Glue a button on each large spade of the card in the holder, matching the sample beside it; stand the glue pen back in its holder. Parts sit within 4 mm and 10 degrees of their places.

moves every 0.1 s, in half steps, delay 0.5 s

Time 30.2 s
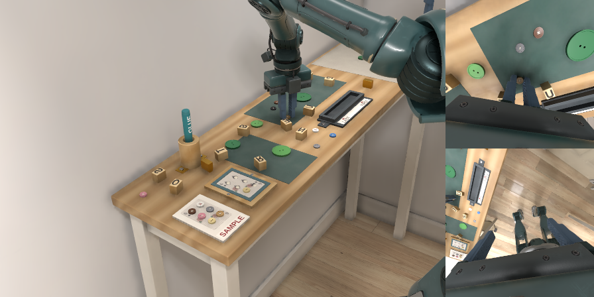C532 R618586508500600500600500503110e692544504 L531657534500600500595500531014e518557474

L471488413498538499500e457518403
L471500413498538499500e461530402
L472502415500536500500e478510409
L473502413500536500500e501472423
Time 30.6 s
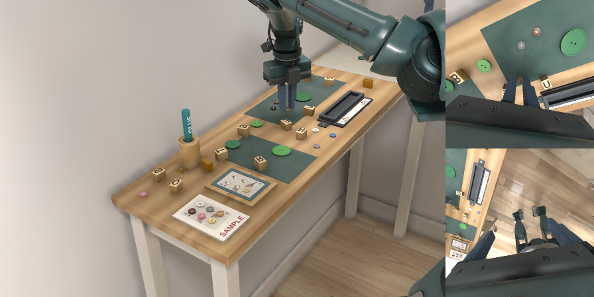C532 R618586508500600500600500503110e692544504 L530648531500600500596500528014e516554468

L470500408498536501500e515450432
L468500408498538501500e521446433
L468500408500538500500e527448435
L468502408500538500500
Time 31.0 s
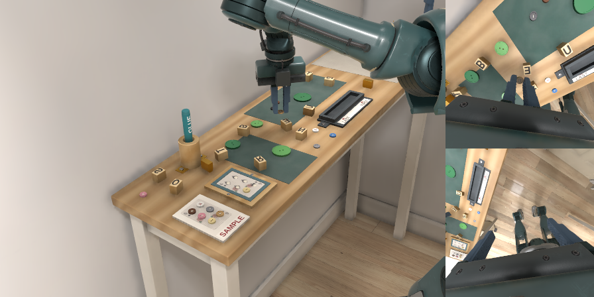C532 R618586508500600500600500503110e693544504 L524643514500600500600500503014e507557448

L468502408500538500500
L470500408500538500500
L470500408500538500500
L469510410500538500500
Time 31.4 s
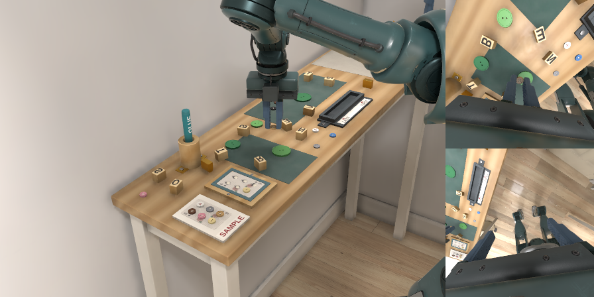C532 R618586508500600500600500503110e693544504 L518644496500600500597500476014e509549432

L470520417500536500500
L480534440498526501500
L490542468498514501500
L497534489
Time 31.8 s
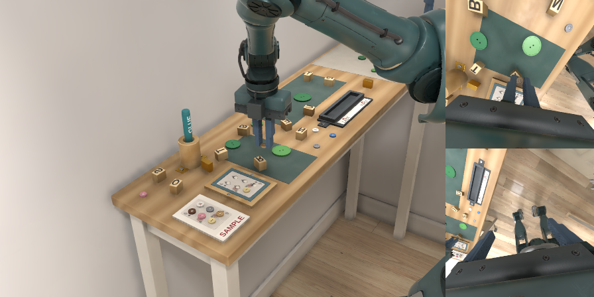C532 R618586508500600500600500503110e693544504 L512644476500600501587500451014e515540418

hold
hold
hold
hold
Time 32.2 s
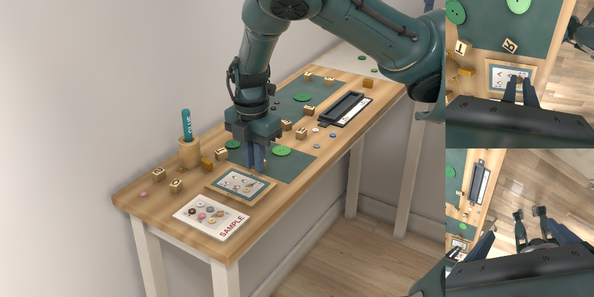C532 R618586508500600500600500503110e693544504 L506647460500600501573500431014e520539408

L500508500500498500500
L498516499500496500500
L498518501
L499514502
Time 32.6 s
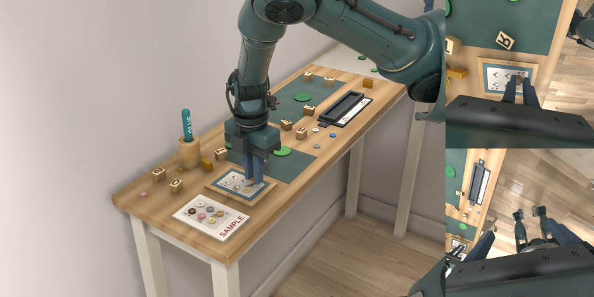C532 R618586508500600500600500503110e693544504 L505652458500600500571500430014e518540410

hold
hold
hold
L500502500500500500510
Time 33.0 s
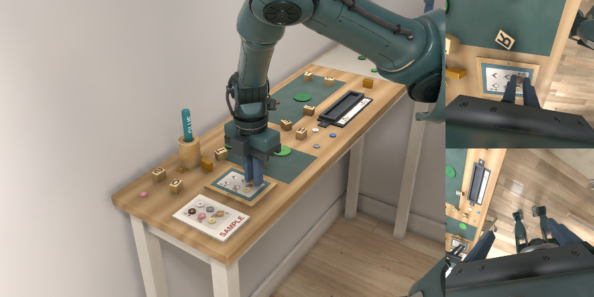C532 R618586508500600500600500503110e693544504 L505654458500600500572500431014e517541411

L500502500500500500504
L500488500
L501462502
L514448518
L532448542500498500500e513480506
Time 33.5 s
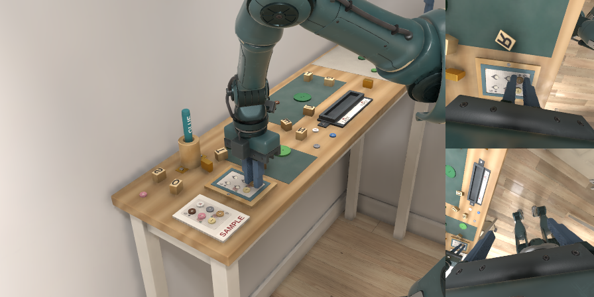C532 R618586508500600500600500503110e693544504 L505655458500600500572500431014e516542412

L550466566
L559486579500496500500
L563502584
L561506584500496500500
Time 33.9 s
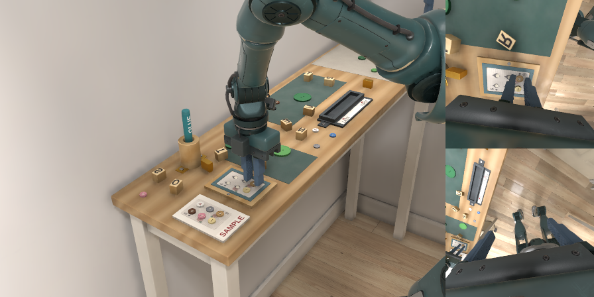C532 R618586508500600500600500503110e693544504 L505652458500600500572500431018e518540410

L563506584
L563504586500496500500
L554504575
L537502554
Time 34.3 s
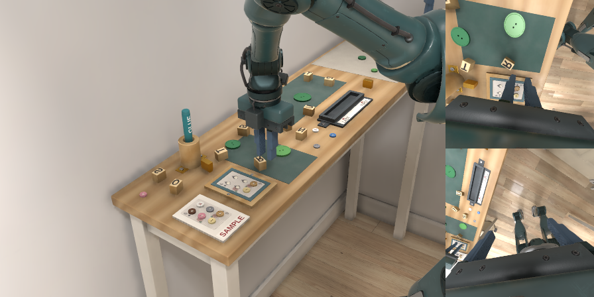C532 R618586508500600500600500503110e692544504 L514644471500600500574500432018e517539415

L525500536e484544527
L522500531e485554523
L522502531502498501500e484570520
L522502533e489566526
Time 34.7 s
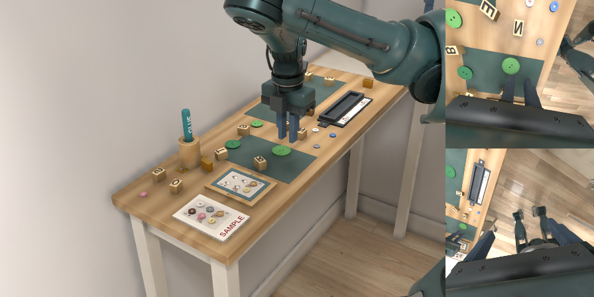C532 R618586508500600500600500503110e692544504 L528645489500600499575500434018e509550428

L520502533500498500500e500514537
L526502534500498500500e515456556
L530500540500498500500e526432570
L532502540
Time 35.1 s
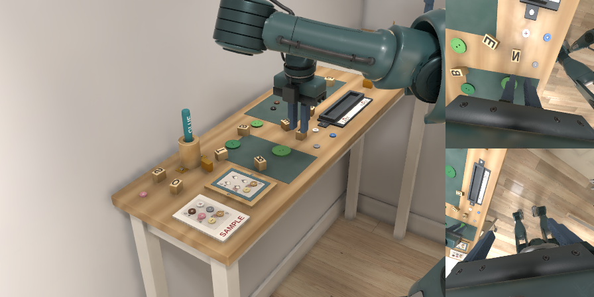C532 R618586508500600500600500503110e692544504 L535646498500600500576500435018e504563436

L530502540501498498500
L528502539
L522502531
L512502516
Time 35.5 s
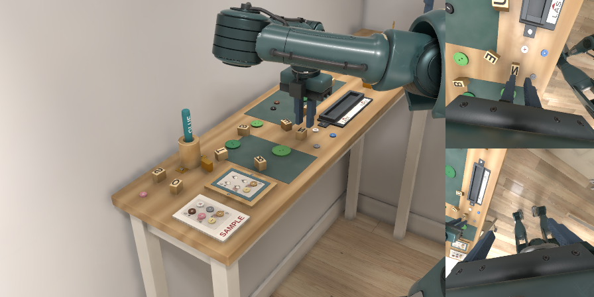C532 R618586508500600500600500503110e692545504 L539646505500600500577500437018e504566444

hold
hold
hold
hold
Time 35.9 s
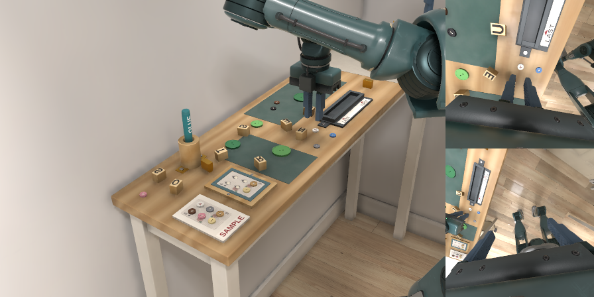C532 R618586508500600500600500503110e692544504 L546647513500600500578500437018e510557457

L499520498500502500510
L497542497
L499548498500502500500
L500540500
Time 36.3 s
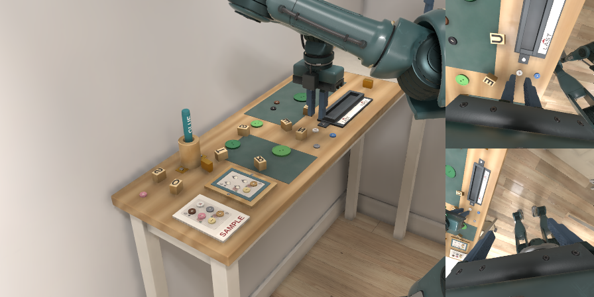C532 R618586508500600500600500503110e692544504 L547647515500600500578500437018e511556460

L500528500
L499518502
hold
L500502500
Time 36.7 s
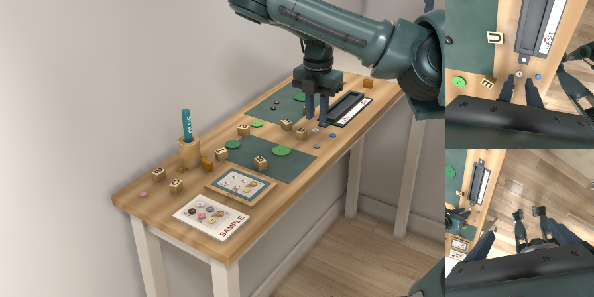C532 R618586508500600500600500503110e693544504 L547651515500600500577500436028e511557461

hold
hold
hold
L500498500
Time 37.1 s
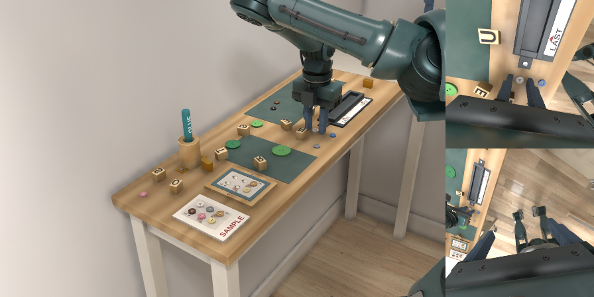C532 R618586508500600500600500503110e693544504 L547658515500600500577500436028e512559465

L502496501
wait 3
L500500500500500500481
hold
hold
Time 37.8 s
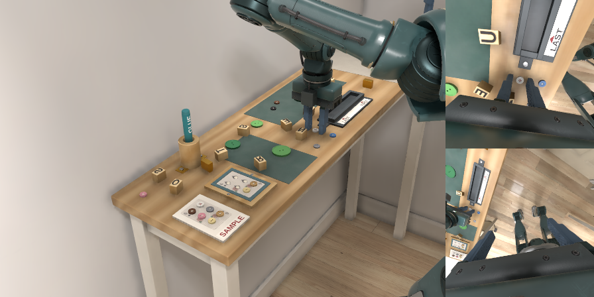C532 R618586508500600500600500503110e693544504 L547658515500600500577500436028e512559465

hold
hold
hold
hold
L500500500500500500505
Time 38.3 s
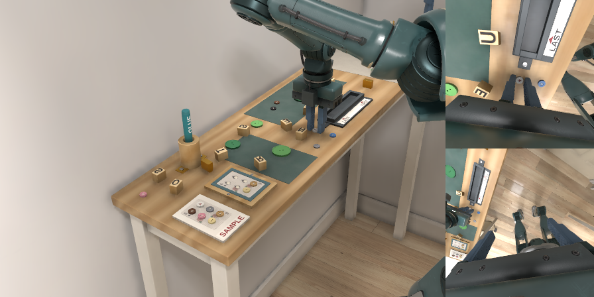C532 R618586508500600500600500503110e693544504 L547657515500600500577500436015e512559465

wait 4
L500470500
L493442496500498500500
L472432475500490500500
L450444455500482500500
L456466456500484500500
L471488471498488501500
L477500479498492501500e486540463
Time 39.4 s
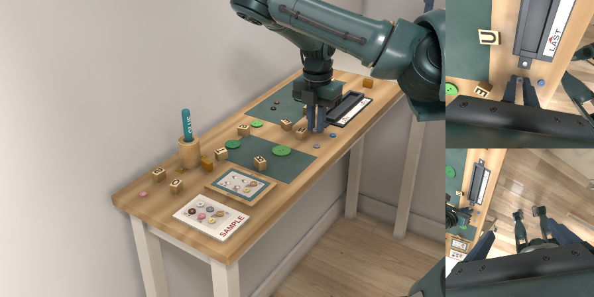C532 R618586508500600500600500503110e693544504 L547655515500600500577500436014e512558464

L480502482499492502500e482564460
L478500481502494501500e483614456
L476500481499494502500e494666457
L482502484500494500500e507656467
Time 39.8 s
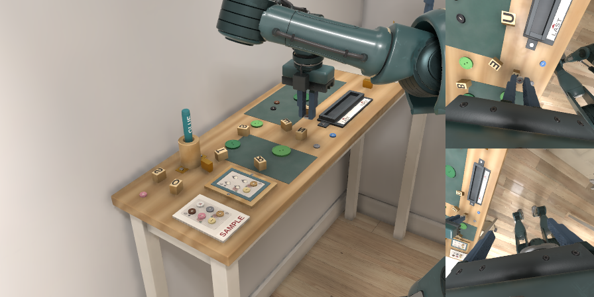C532 R618586507500600500600500503110e693544504 L540644508501600501583500444014e505563446

L482502482500492500500e513592477
L469500470499488502500
L446500449499480502500e524574438
L426502431500472500500e530564417
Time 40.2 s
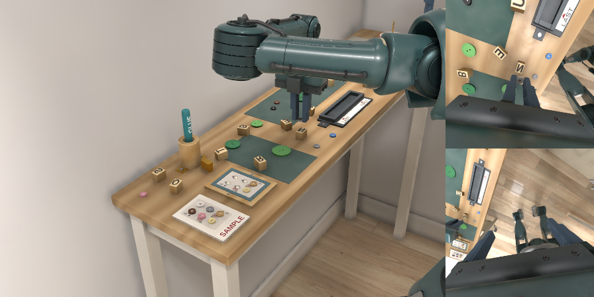C532 R618586508500600500600500503110e693544504 L535643504500600501586500449014e502577437

L416502422500468500500e528534408
L415500420499468502500e526510410
L413500419498468501500e524494415
L414504422498468501500e528498425
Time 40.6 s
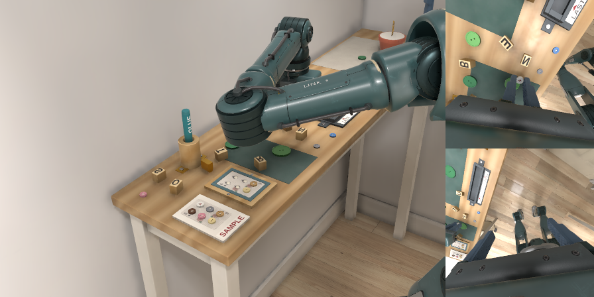C532 R618586508500600500600500503110e693545504 L531643500500600500589500454014e504602430

L415512424499468502500e532510438
L429524436499474502500
L457540461500484500500
L482542484500492500500
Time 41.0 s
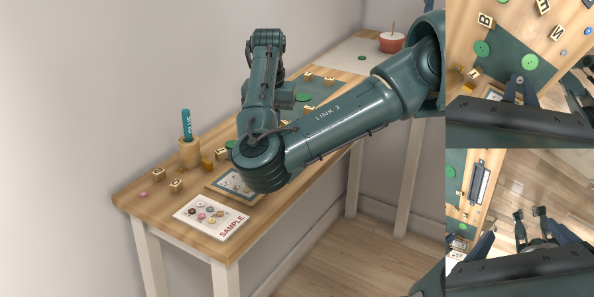C532 R618586508500600500600500503110e693545504 L517644486501600501596499471014e510611412

L495526496
hold
hold
hold
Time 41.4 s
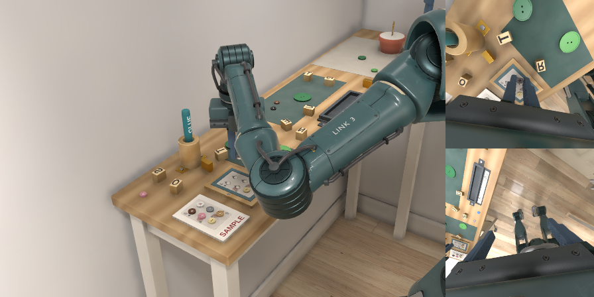C532 R618586508500600500600500503110e693545504 L498646468500600500600500495014e516613399

hold
L502510499
L505520497
L505522497
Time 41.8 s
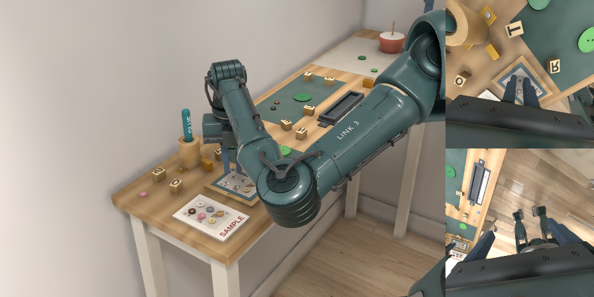C532 R618586508500600500600500503110e693544504 L495652466500600500600500499014e518614397

L502518499
hold
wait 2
L500502500
hold
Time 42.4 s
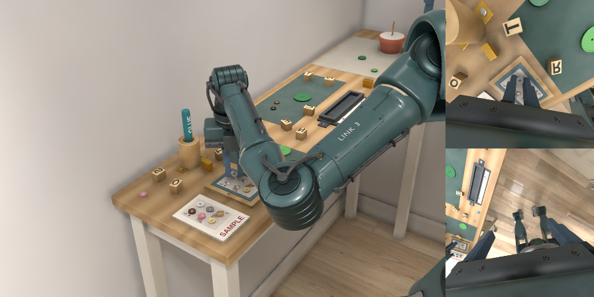C532 R618586508500600500600500503110e692544504 L496655465500600500600500499014e519615396

hold
hold
L500500500
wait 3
L500500500500500500510
L500500500500500500504
L500496500
L502476501
L509458507500498500500
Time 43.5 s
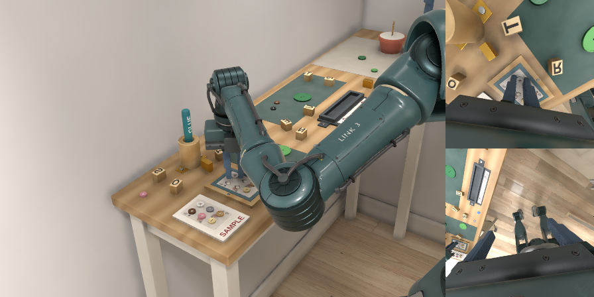C532 R618586508500600500600500503110e692544504 L496655465500600500600500499014e519615396

L533450522500494500500
L559458535500490500500
L578478547500488500500
L587496554498488499500
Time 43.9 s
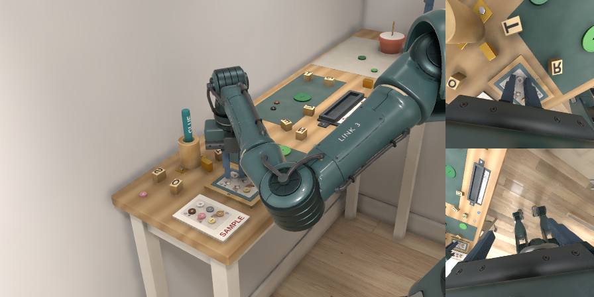C532 R618586508500600500600500503110e692544504 L496655465500600500600500499018e519615396

L588504556498488499500
L588506556501486498500e466470553
L590506557501486498500
L590506557501486498500
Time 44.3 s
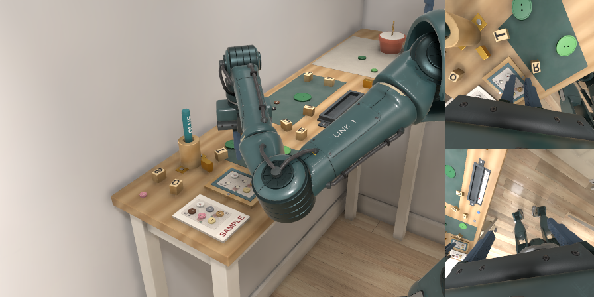C532 R618586508500600500600500503110e692544504 L504646471500600500600500504018e517614399

L590506557501486498500
L583506551501488498500
L566506539501490498500
L544504527501492498500
